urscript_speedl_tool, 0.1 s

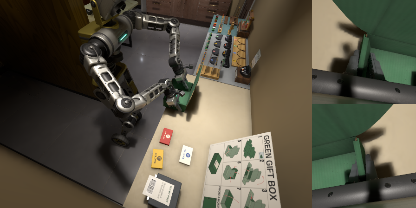R 170 728 552, 52 83 -20, -35 0 -94, 9. L 238 712 744, 53 82 -21, -35 -1 -94, 22. Base. Camera 1574, 1 78 63, 100 -2 0

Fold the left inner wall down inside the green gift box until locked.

speedl(in_tool([0.000, 0.000, 0.000, 0.00, 0.00, 0.00]), a=5) # right
rq_move(238) # right
speedl(in_tool([0.008, -0.006, -0.006, 0.03, -0.01, 0.05]), a=5) # left
rq_move(227) # left
set_base([0.000, 0.000, 0.00])
